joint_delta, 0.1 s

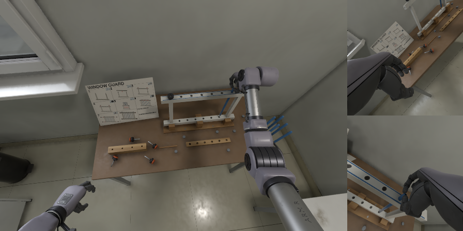R joints 47 12 59 15 -69 -6, 709 -375 368, 1 3 -100, 100 0 1, 0, tips 15 35 108, 22 55 110, 5 45 63, -12 43 56, -28 41 51. L joints -45 47 133 18 -43 22, 288 345 263, 0 0 -100, -97 26 0, 41, tips 15 -19 124, 23 -74 125, 5 -75 126, -11 -40 66, -27 -38 59. Torso joints 614. Base. Head -6 60. Camera 226 -7 990, 50 -6 -87, -11 -99 0

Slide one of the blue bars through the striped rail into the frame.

R496499491500513498500t505516492i499484488m500500501r500500500l500500500 L500500500500500500499t500500500i500500500m500499500r500500499l500500500
